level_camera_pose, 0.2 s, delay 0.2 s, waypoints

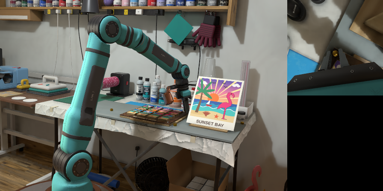R 266 391 1654, 23 97 5, 20 0 -98, 24. Camera 440, 1 19 98, 100 -5 0
R567598663523597505520500402024

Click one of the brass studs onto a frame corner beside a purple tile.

R566595663
